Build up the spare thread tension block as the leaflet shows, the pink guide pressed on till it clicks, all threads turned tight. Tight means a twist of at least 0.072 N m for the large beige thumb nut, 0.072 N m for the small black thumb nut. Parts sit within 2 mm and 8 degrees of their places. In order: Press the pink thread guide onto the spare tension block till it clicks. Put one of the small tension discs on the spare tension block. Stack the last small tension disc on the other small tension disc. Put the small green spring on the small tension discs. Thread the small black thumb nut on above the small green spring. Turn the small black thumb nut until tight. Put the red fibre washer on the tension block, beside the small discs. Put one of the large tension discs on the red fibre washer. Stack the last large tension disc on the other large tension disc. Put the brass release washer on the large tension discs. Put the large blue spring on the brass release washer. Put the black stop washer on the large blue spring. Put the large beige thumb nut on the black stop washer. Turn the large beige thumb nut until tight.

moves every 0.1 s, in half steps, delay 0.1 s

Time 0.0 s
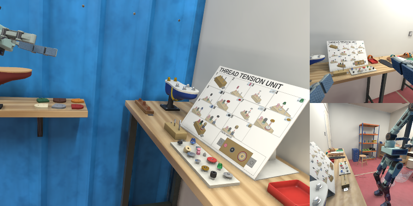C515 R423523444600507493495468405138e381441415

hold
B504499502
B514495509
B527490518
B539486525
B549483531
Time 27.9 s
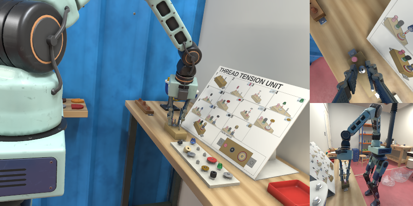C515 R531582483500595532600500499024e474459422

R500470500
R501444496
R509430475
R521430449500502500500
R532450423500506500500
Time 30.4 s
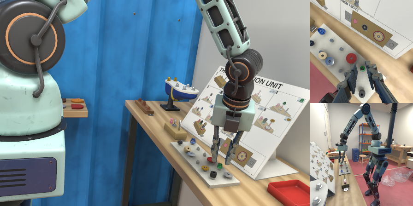C515 R558583414508595531596500473024e497447396

R502516501
hold
R500500500
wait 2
R500500500500500500476
hold
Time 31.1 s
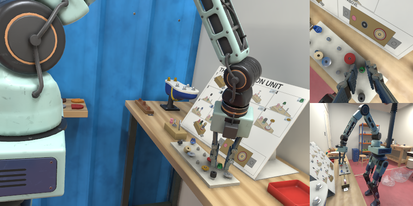C515 R558585414508595531596500473022e498448396

hold
hold
hold
hold
R500484500
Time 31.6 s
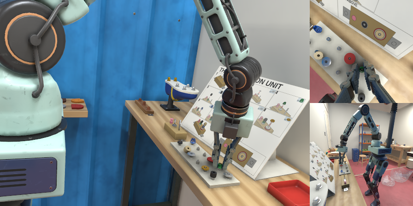C515 R558585414508595531596500473013e499448396

R499458502
R492434512500494500500
R485420531500488500500e447464501
R476428556500482500500
R467448579499478502500
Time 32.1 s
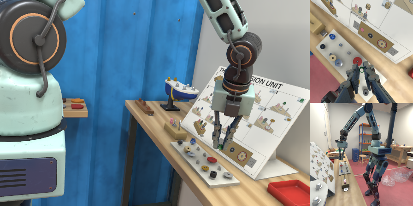C515 R555568421506594532598500482013e487440395

R463468593500474500500
R461482599500472500500
R460492598500474500500
R459498600500474500500
R459500600500476500500
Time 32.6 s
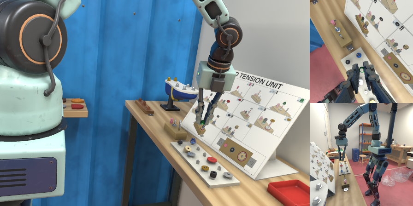C515 R545563448498595532600500507013e481441403

R459502600502476501500
R460504598503476499500e488528540
R460508601503478499500
R464520591501480498500
R468532577500482500500
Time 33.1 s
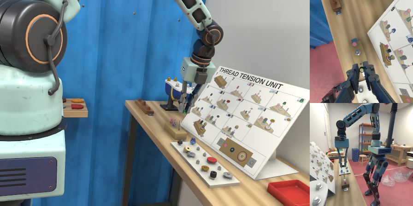C515 R533567477491595530595500530013e478450414

R477538557502488501500
R489540528
R497530508503498499500
R500514500
hold
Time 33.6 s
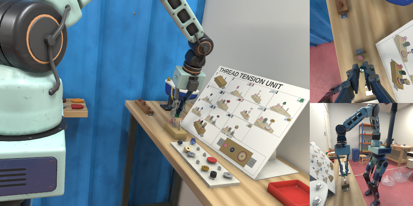C515 R531574483489595530594500534013e480457419

hold
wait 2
R500504500
R500512500
R500522500
R500528500
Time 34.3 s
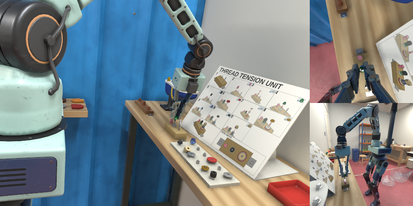C515 R531577483489595530594500534013e480458420

R500530500
R500520500
hold
R500500500
hold
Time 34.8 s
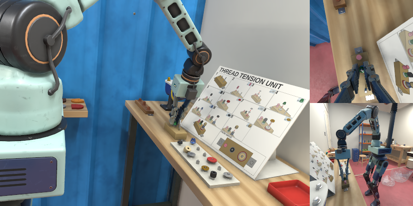C515 R531581483489595530594500534013e482460421

R500500500500500500510
R500500500
hold
hold
R500496500
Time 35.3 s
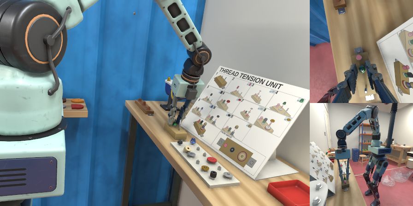C515 R531581483489595530594500534024e482460421

R500472500
R502444494499496497500
R507430467499468487500
R514432435499438476500
R524452405498422470500e493444448
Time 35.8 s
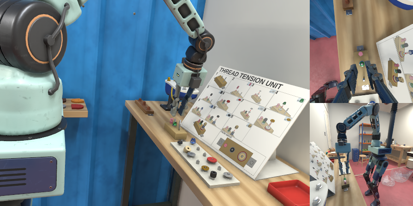C515 R533566473492596527578489561024e479450414

R528474384495414468500
R530492374491414470500
R532498370489414473500
R531500372488414478500
R533500373487414480500
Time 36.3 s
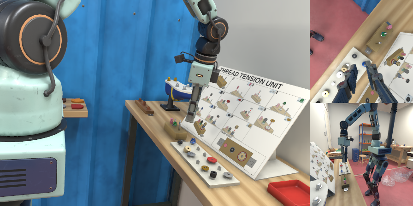C515 R540563442498598517513483598024e481438397

R533504373487416484500
R532508375485416486500
R530516381485420490500
R527528389486424493500
R523546414486432496500
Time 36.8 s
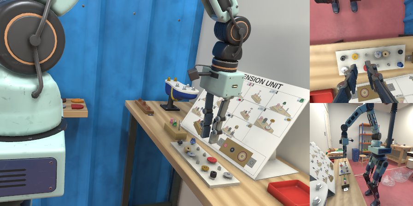C515 R548567409501600506439496579024e488434384

R515558441488442500500
R508554469493462500500
R504542491497484498500
R500524500498496499500e509512515
hold
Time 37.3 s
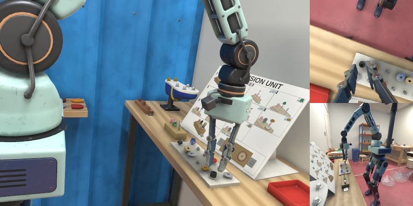C515 R550579400500600500418500558024e496440385

hold
hold
R501514498
R501528498
R501526498
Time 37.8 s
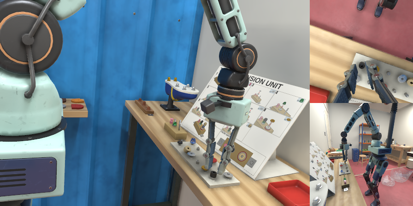C515 R550582400500600500418500558024e498442386

R500514500
hold
hold
hold
R500500500500500500477
hold
